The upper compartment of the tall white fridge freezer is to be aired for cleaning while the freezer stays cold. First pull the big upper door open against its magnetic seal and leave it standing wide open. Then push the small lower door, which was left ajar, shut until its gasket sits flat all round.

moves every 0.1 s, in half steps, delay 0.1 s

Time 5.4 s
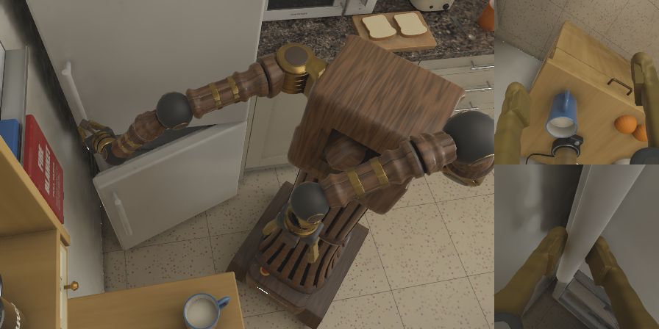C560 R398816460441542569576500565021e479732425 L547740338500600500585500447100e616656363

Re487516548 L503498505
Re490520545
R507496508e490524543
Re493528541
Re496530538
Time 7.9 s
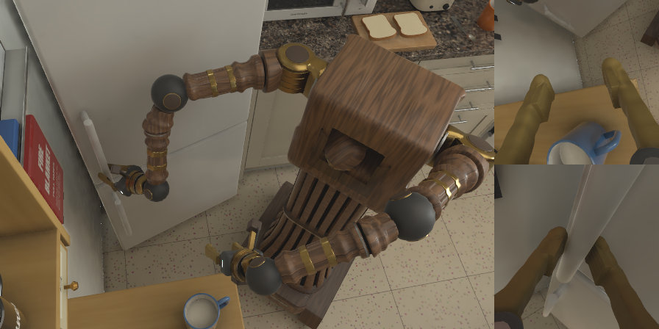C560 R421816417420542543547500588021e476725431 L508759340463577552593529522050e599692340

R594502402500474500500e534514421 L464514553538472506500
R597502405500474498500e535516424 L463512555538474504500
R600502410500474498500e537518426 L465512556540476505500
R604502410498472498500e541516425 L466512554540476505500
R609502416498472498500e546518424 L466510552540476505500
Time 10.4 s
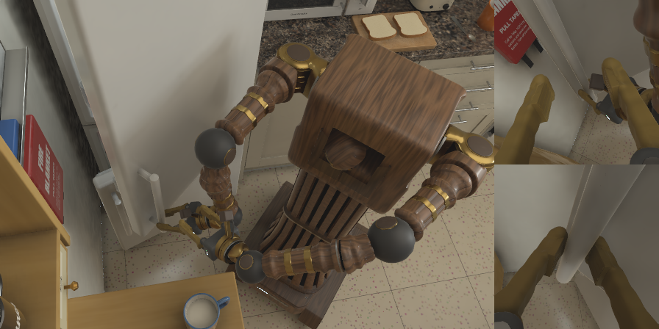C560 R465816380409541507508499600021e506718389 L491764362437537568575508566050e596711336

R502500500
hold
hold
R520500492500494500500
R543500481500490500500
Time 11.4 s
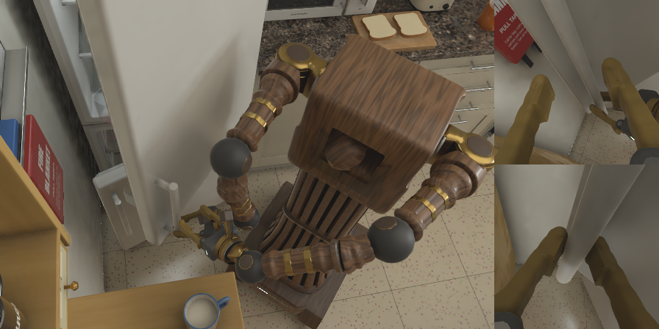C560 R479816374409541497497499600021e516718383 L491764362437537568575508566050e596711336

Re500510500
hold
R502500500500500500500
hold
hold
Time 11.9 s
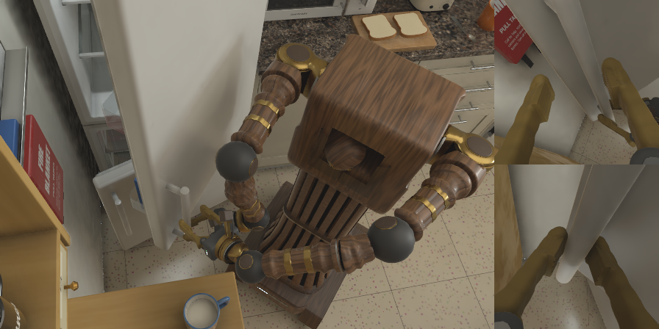C560 R484816372409541494493499600021e518719382 L491764362437537568575508566050e596711336

R502500500500500500529
hold
R502498502
hold
hold
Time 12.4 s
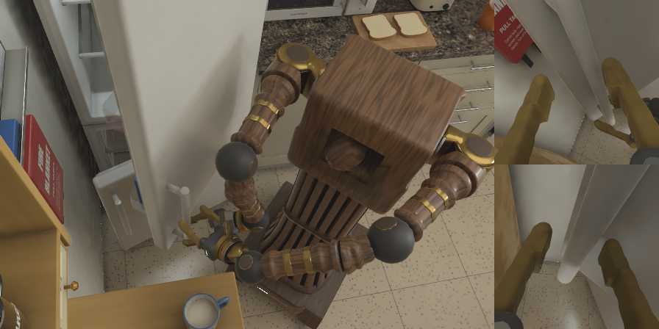C560 R484816372409541494493499600050e518719382 L491764362437537568575508566050e596711336

hold
R503498503
R520494504
R539488507
R559484509502498500500
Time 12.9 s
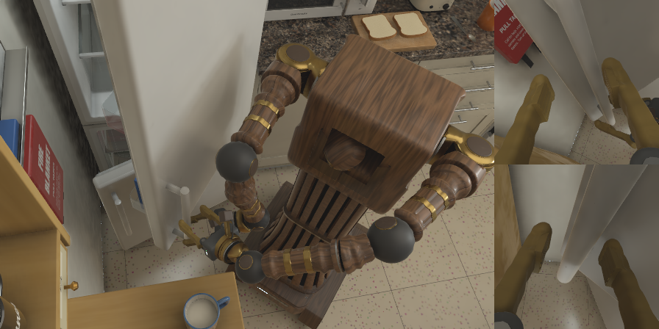C560 R485815372409541494493499600050e518719382 L491764362437537568575508566050e596711336

R570482509505496505500
R567490513516492512500
R558498517524488520500e545544483
R546512525532484523500e526562492
R538526531534484524460e519578498
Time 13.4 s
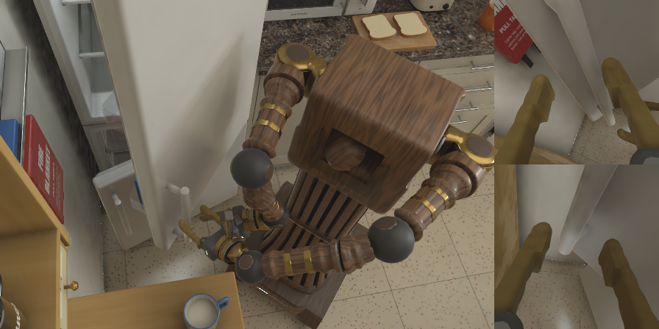C560 R498813374407537492488491599050e527721378 L491764362437537568575508566050e596711336

R528542539534484524460e524590501
R520554548534484524460e534600505
R509574559536486524464e533614516
R501588568534488522500e528624529 L505498505
R492596574531490519500e520624541 L499500512502498500500
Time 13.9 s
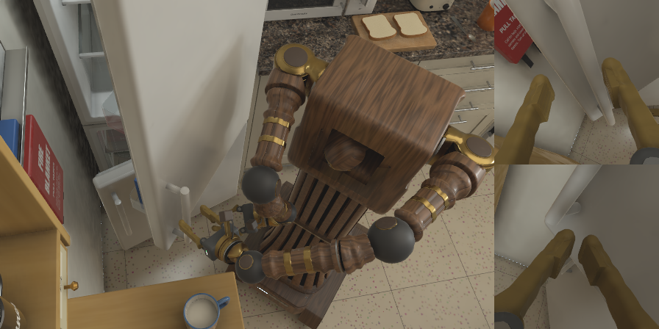C560 R503823382403522488481463591000e534741378 L491764362437537568575508566050e596711336

R485598575527492516500e511618552 L493502523504498499500
R481596578524496513500e505610561 L486504536508496500500
R476594581523500509500e502602566 L482504543510496500500
R473590584521502507500e498594571 L479506547510494500500
R472586588519506506500e498588575 L479506547511496498500
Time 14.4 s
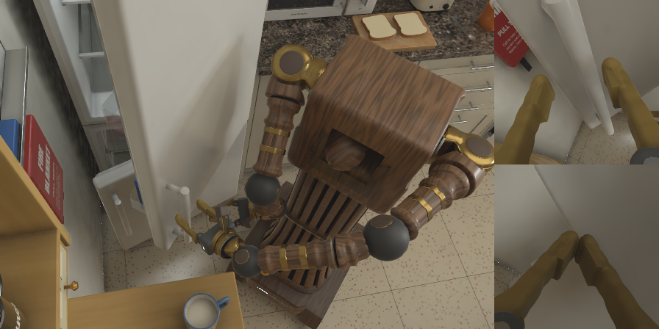C560 R500845398401511487483442580000e538767390 L488765367436535568574505567050e594713338

R474576590517508506500e496576575 L483502541508496500500
R476564589516510503500 L491502533506496499464
R482544580512512501500 L498500520
R489526569508514500500 L502500511
R494512546504510499500 L503498507502500500500
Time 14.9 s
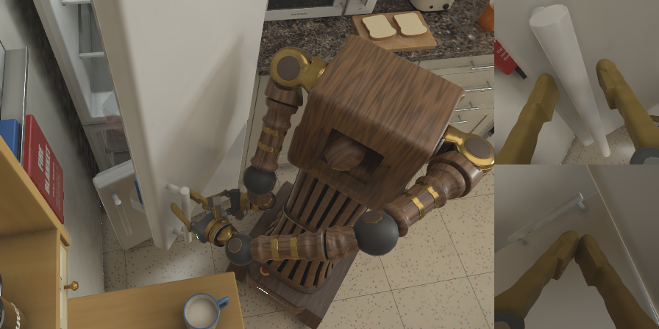C560 R494861417400508494491431572000e538784406 L483766374434531568572500570032e591717341

hold
hold
hold
hold
hold
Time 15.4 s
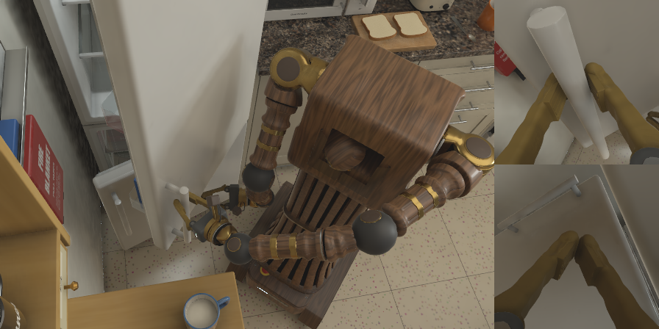C560 R493863423400508499493430571000e537786409 L483766375434531568572500569018e591717342

hold
L507498504
hold
hold
hold
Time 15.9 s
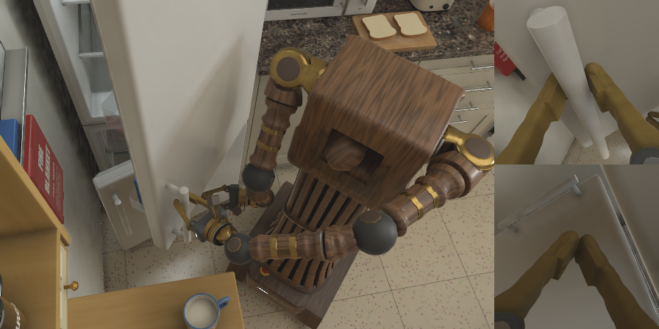C560 R493863423400508499493430571000e537786409 L483766375434531568572500570018e591717342

R501498504502500500500
R498500518505502503500
R492502543511502507500e508514518
R488502573518504510500e519526533 L507498504
R487502597524506513500e531536546
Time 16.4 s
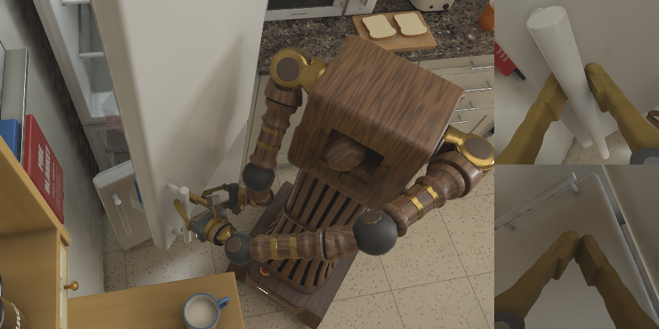C560 R493863425400507500495428569000e538787410 L483766375434531568572500570018e591717342

R489502612527508516500e542544561
R496504618527506518500e549544574
R507506616525506516500e554542582
R519510609522504511500e557536586
R532516595517504506500e557528582
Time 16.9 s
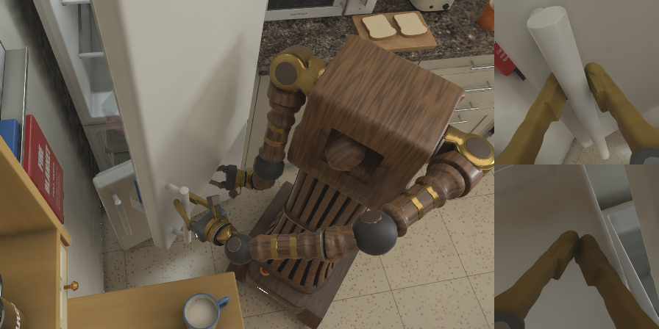C560 R490864449400494504507416553000e547796425 L483766375434531568572500570018e591717342

R541522583513504499500e554520578
R548526568509504496500e547514566
R549526556506502493500e540508552
R542522542504502493500e529504535
R527514526e517500516
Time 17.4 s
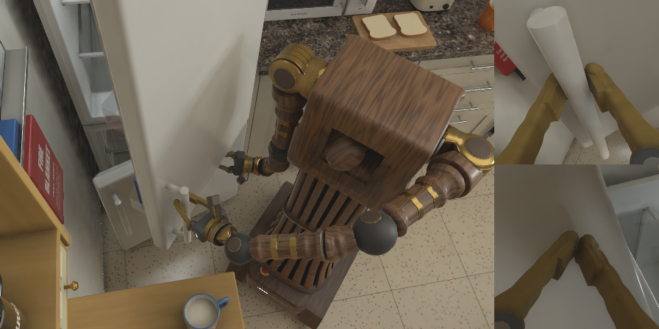C560 R499869466400493506509411544000e560801443 L483766375434531568572500570018e591717342

R513508513501502496500e506498501
Re500498492
hold
hold
hold
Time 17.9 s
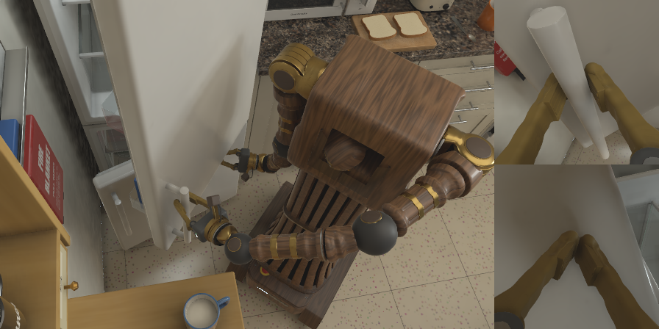C560 R502871470400496507506410543000e562801447 L483766375434531568572500570018e591717342

hold
hold
R500502500
hold
hold
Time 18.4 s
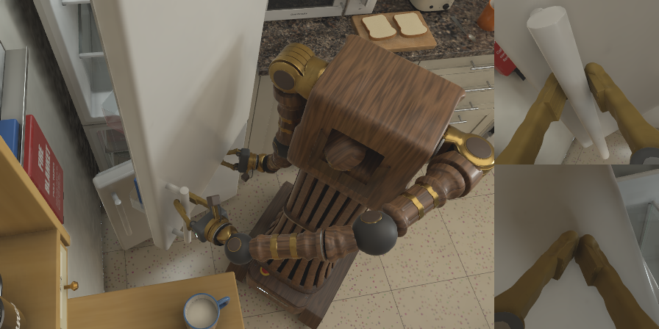C560 R502871470400496507506410544000e562801447 L483766375434531568572500570018e591717342

R500500502
hold
hold
L525498497500498500500
L545498492
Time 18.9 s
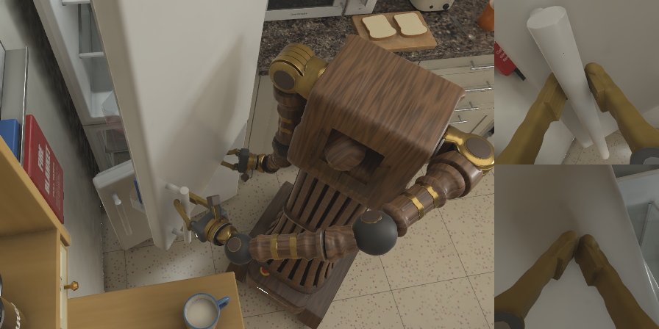C560 R502871470400496507506410543000e562801447 L483766375434531568572500570018e591717342

L573498484500496500500
L593498480
L605498480500496500500
L611498482500496500500
L614498486
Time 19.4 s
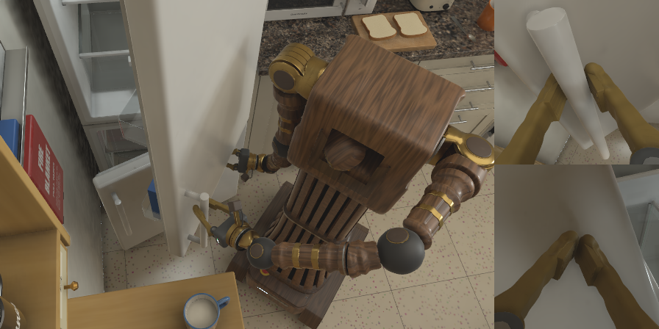C560 R502871470400496507507410544000e562801447 L497766371432531566570500572017e603712329

L617498489502496500500
L616498493
L615498497500496500500
L614498503500496500500
L613498507500496500500
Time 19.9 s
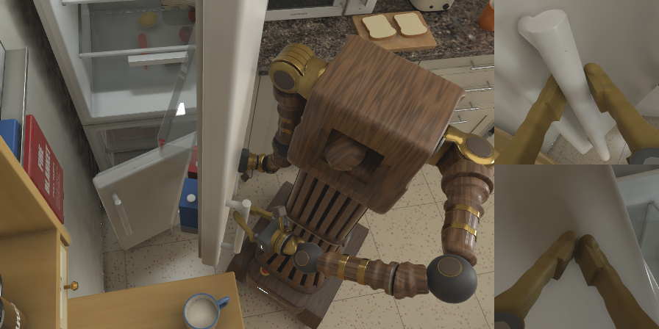C560 R502871470400496507507410544000e562801447 L523766368430531564567500574016e626711316

L608498510502496500500
L601500514
L585500515502498500500
L567500513500498500500
L539500511
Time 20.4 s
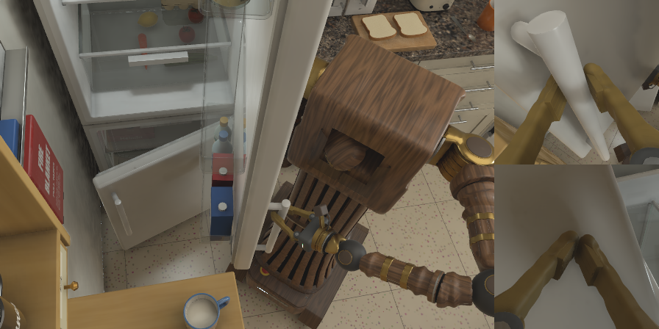C560 R502871470400496507507410544000e562801447 L546766369428531562565500576016e649714310

L517500506
hold
hold
hold
hold
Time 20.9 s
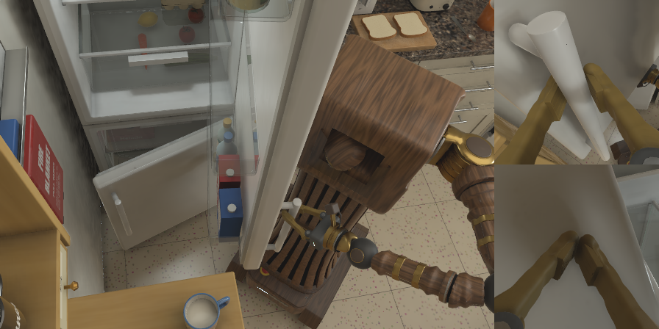C560 R502871470400496507506410544000e562801447 L551766370428531562565500576015e654715310

L499500504
L499502504
hold
hold
R496500509500498500500 L501502504500500500530
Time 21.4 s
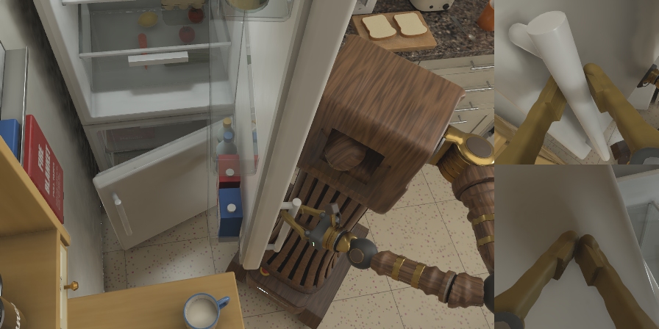C560 R502871470400496507506410544000e562801447 L550766370428531562565500576015e653715310

R490500518502498498500
R483500529503498497500
R478500534503498497500
R478498534502502498500
R479498530500506498500 L503502503
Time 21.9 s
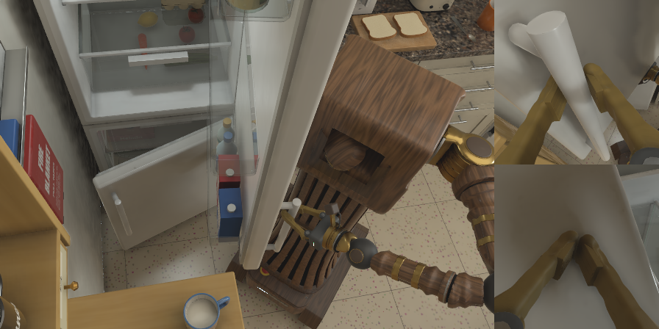C560 R499871474400497505505410542000e561802449 L550766370428531562565500576015e653715310

R477498532500508500500 L513496497
R473496537500510500500 L525492487500498500500
R475496539502510500500 L541486474
R477494538502510500500 L553484463500500500535
R480494533500508500500 L564482451502500500500
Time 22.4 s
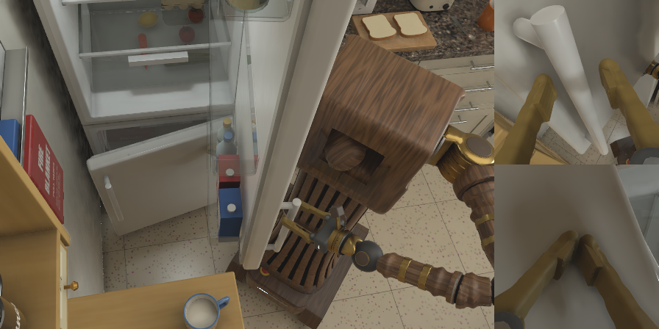C560 R495870480401498510506409542000e559802450 L554765367427531561564500577045e658712310

R483496529500506500500 L569480446
R488498526500506500500 L562482450504500501500
R491500521 L549486462
R495500513500504500500 L529492480
R499502504 L514496493
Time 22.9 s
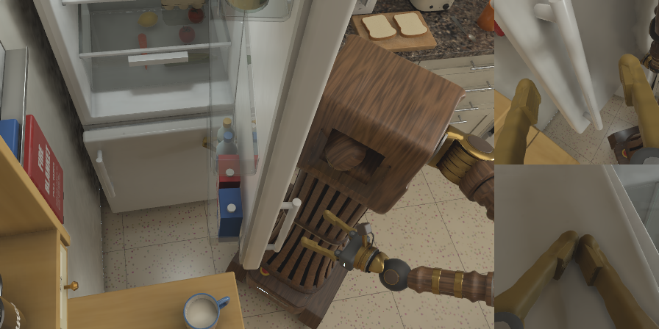C560 R491869486401498516508409541000e556802451 L567761356427529561564499577080e672703314

R508502493498500500500
R515502479498496502500
R527504461498492502500
R534504448500490502540
R540506441498490502540
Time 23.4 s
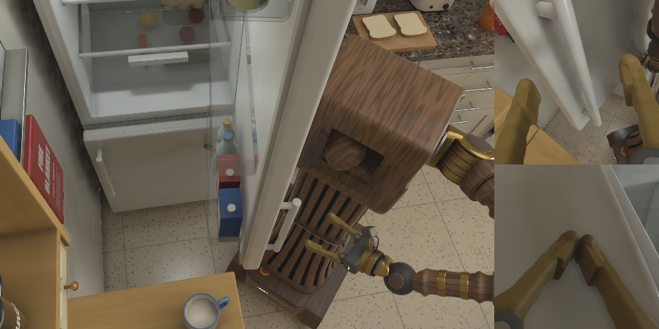C560 R493870483401498514508410542000e558802450 L569761355427529562564499577080e674702314

R540506441497490503540
R534504450497490503540
R527504463500492502522
R517502477
hold
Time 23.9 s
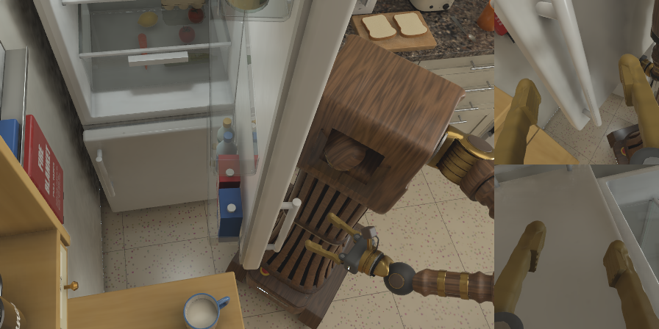C560 R501871471400496507507410544060e562802447 L569761355427529562564499577080e673702314

hold
hold
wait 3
L503498503
hold
hold
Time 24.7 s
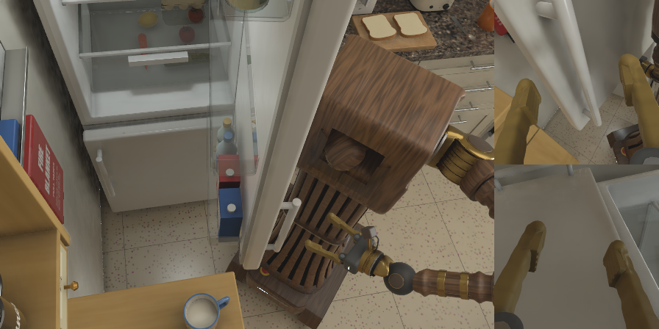C560 R502871470400496506506410543060e562801447 L569761355427529562564499577080e674702314

hold
hold
hold
hold
hold
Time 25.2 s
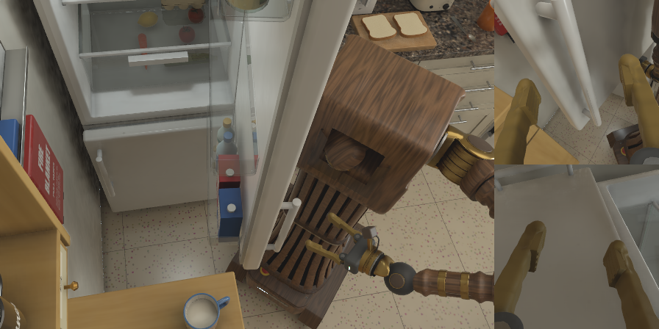C560 R502871470400496506506410543060e562801447 L569761355427529562564499577080e674702314

hold
hold
hold
hold
hold
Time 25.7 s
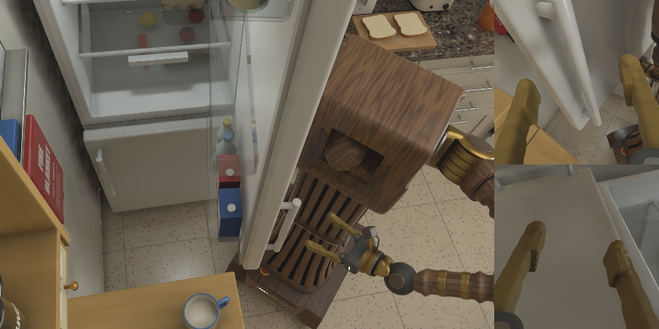C560 R502871470400496506506410543060e562801447 L569761355427529562564499577080e674702314

done
